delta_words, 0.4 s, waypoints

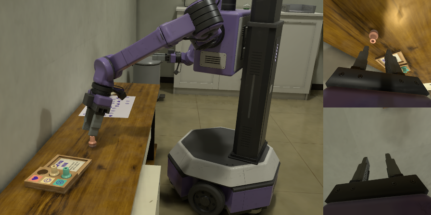R -30 358 1876, -100 0 0, 0 0 -100, 44. L -219 430 969, -27 94 -18, 55 0 -84, 44. Base. Camera 502, 1 34 94, 100 -3 0

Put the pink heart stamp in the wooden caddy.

R left 1 tipaway 0 L right 2 down 7 away 22 cw 1 tipleft 1 B500500500
